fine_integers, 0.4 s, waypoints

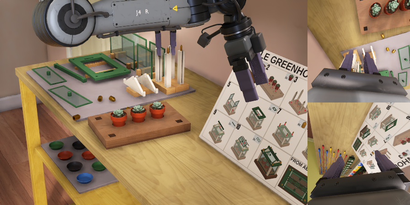R 405 -304 261, 32 -22 -92, 56 83 0, 94. L 312 197 187, 3 -1 -100, -99 15 -3, 34. Base. Camera -17 -1251 688, 18 89 -42, 98 -20 0
40530,-30370,26137,8131,26384,-1611,9400,31231,19669,18659,-20393,23637,-456,3373,0,0,0

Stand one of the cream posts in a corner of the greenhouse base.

40551,-30377,26147,8133,26386,-1614,9400,38786,28041,20213,-25243,18686,-73,3373,1,-1,0
